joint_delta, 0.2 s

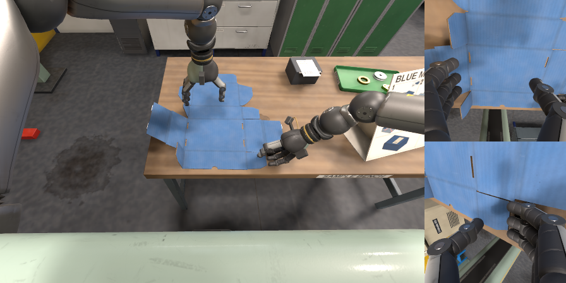R joints 93 67 -119 115 -40 19 -137, 426 -196 30, -4 62 -79, 7 -78 -62, 33, tips 0 -26 145, 23 25 147, 0 25 147, -23 24 147. L joints 111 5 -117 75 -70 26 -113, 595 21 147, 0 0 -100, -4 -100 0, 100, tips 0 60 145, 23 -58 147, 0 -58 147, -23 -59 147. Torso joints 698. Base. Head -1 58. Camera 124 -3 610, 53 0 -85, -1 -100 0

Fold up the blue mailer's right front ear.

R499498501499501500501501t500499500i500500500m500500500r500500500 L501505501508500497502501t500500500i500500500m500500500r500500500 B500500500
